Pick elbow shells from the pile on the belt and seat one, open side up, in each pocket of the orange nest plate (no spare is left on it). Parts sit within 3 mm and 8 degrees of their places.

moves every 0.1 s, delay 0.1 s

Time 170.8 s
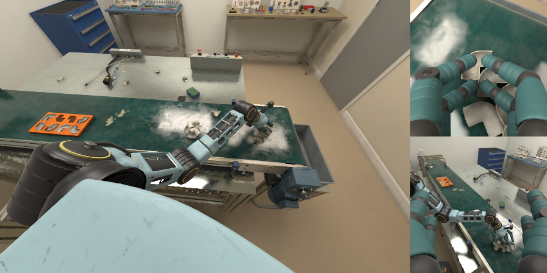C555 R586505269425516564563491577112t519434631i519566631m481566631r481434631e620566205 L576629356567568529539500408004t519510630i519490629m481492630r481510629e482603290 E530555

hold
Li500497502r500503502
L499500499
Lr500502501
L499500499500501500500
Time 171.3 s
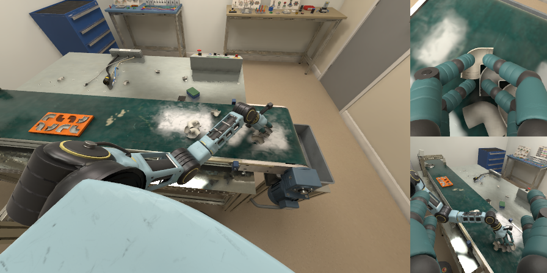C555 R586505269425516564563491577112t519434631i519566631m481566631r481434631e620566205 L575630357567568529540500408008t519512631i519488631m481488631r481512631e482603290 E530555

hold
hold
hold
Lt500496501i500505500m500504501r500496501
hold
Lt500495500i500505500m500504500r500496500
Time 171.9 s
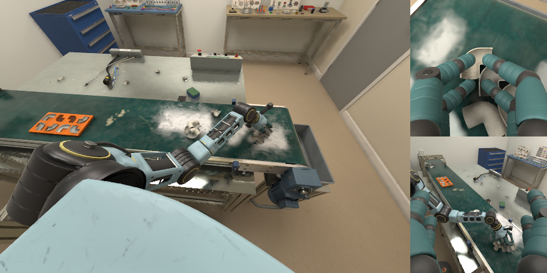C555 R586505269425516564563491577112t519434631i519566631m481566631r481434631e620566205 L576630356568568528539500408005t519511631i519489631m481489631r481511631e482603290 E530555

Lt500494500i500505500m500505500r500494500
L498494501t500497498i500504498m500504498r500495498
L498482501t500495497i500508496m500508496r500491496
L493468501500497499500t500498498i500504497m500504497r500495497
L484457500500491499500i500503498
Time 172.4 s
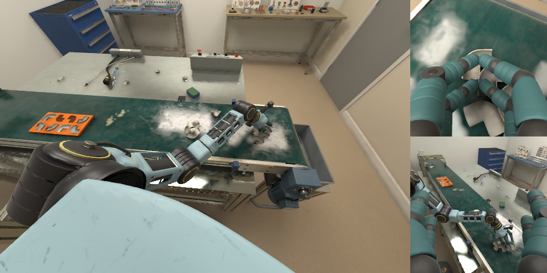C555 R586505269424516564563491577112t519434631i519566631m481566631r481434631e620566205 L575627357568568528539500408000t519506630i519494631m481493631r481507631e482602290 E530555

L466457499500485500500m500503499
L446465500500479500500
L429477502500476500500
L420488503500475500500
L416495503500474500500e466520473
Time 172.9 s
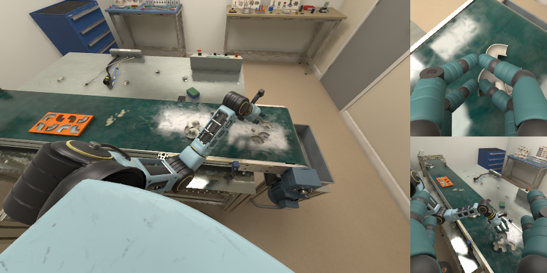C555 R586505269424516564563491577112t519434631i519566631m481566631r481434631e620566205 L557613357559567544560500420000t519506630i519493630m481493631r481508631e477607285 E530555

L415499502500474501500e466517473
L415500502500474501500
L416500503500474501500
L416500505500474501500
L416500507500474501500
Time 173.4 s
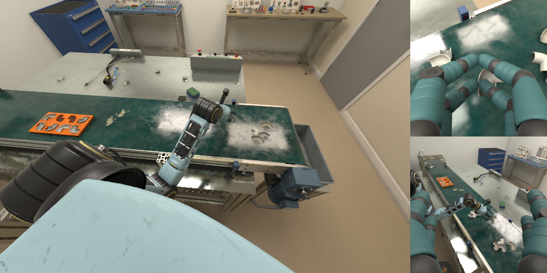C555 R586505269424516564563491577112t519434631i519566631m481566631r481434631e620566205 L522612359540567562585499447000t519506630i519493630m481493631r481508631e463615273 E530555

L415500510500473501500e480504483
L415500512500473501500e482503488
L416500514500473501500e485502493
L416500515500474501500e488501496
L416500515500474501500e490500499
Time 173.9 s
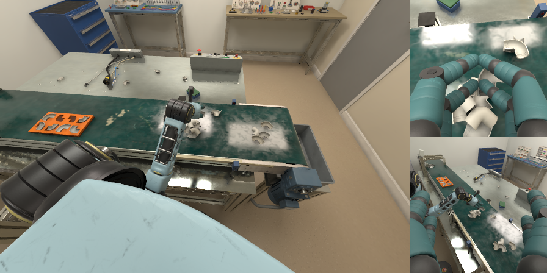C555 R587504269424516564563491577112t519434631i519566631m481566631r481434631e620566205 L486612364514568572598499482000t519506630i519493630m481493631r481508631e455617265 E530555

L416500513500474501500e491500501
L415500509500473501500e491500502
L415500504500473501500e491500502
L415500499500473501500e491500502
L415500495500473501500e491500502
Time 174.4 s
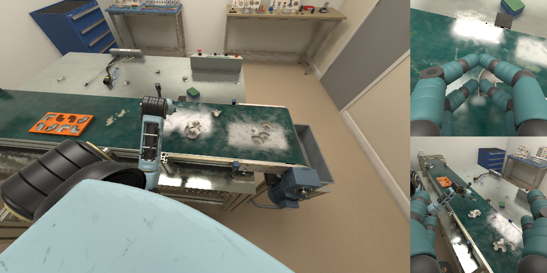C555 R587505269424516564563491577112t519434631i519566631m481566631r481434631e620566205 L455612369489568573599500515000t519506630i519493630m481493631r481508631e450617265 E530555

L415500491500474501500e490499502
L415500488500474501500e490499504
L416500487500474501500e489499507
L416500487500473500500e488498511
L416500489500473501500e486496517
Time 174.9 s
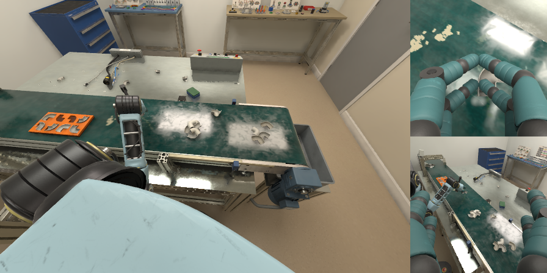C555 R587504269424516564563491577112t519434631i519566631m481566631r481434631e620566205 L419612366464568564587500550000t519506630i519493630m481493631r481508631e446616267 E530555

L416500492500473501500e484495522
L415500495500473501500e481493527
L415501497500474501500e478490531
L415500498500474500500e475486534
L416500499500474500500e473482536
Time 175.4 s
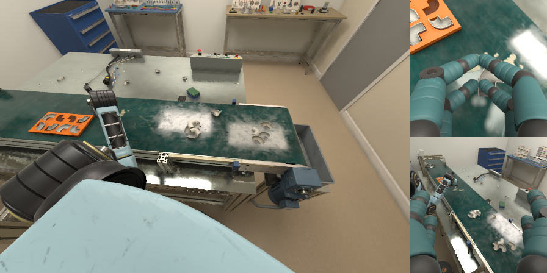C555 R587504269425516564563491577112t519434631i519566631m481566631r481434631e620566205 L380613363441568543559500580000t519506630i519493630m481493631r481508631e439614276 E530555

L416500500500474501500e470477537
L417500500501474501500e468472537
L421499500501475501500e467468536
L429499499501478501500e468465533
L442499499500482501500e472467527
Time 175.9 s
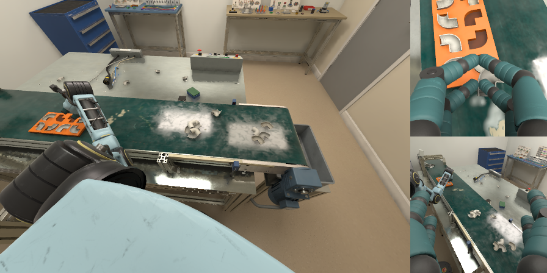C555 R587504269425516564563491577112t519434631i519566631m481566631r481434631e621566205 L345613363429568519526500597000t519506630i519493630m481493631r481508631e426604291 E530555

L457499498500487501500
L472499498500491501500
hold
hold
L499498499
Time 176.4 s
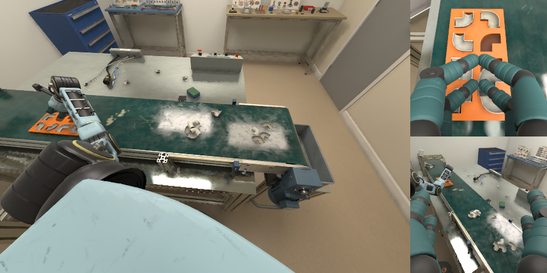C555 R587504269425516564563491577112t519434631i519566631m481566631r481434631e621566205 L331613362427568507510501599000t519506630i519493630m481493631r481508631e418593300 E530555

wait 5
L501499499
Lt500499499
hold
hold
Lt500498499
hold
hold
hold
Lt500498500 B499502500
B499504500
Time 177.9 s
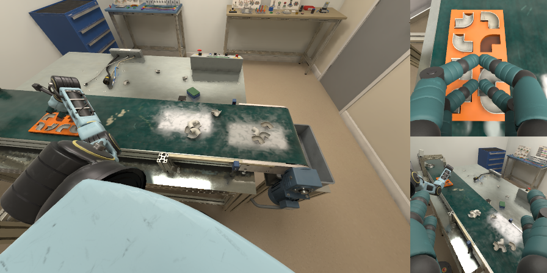C555 R587504269425516564563491577112t519434631i519566631m481566631r481434631e621566205 L331613362427568507510500599000t519507630i519494630m481493631r481508631e418593300 E530555

B499505500
Lt500498499 B498506500
L500500499 B497507500
B497508500
B498508500
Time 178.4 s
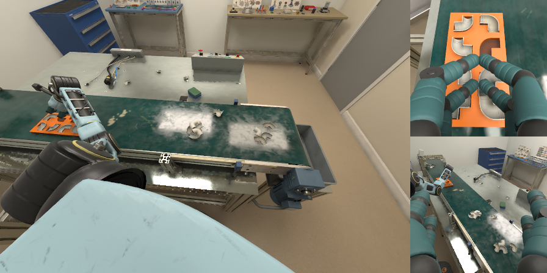C555 R587504269425516564563491577112t519434631i519566631m481566631r481434631e621566205 L331613362427568507510501599000t519507630i519494630m481493631r481508631e417593300 E530555

B497509500
B497510500
B497510500
B497510500
B497510500
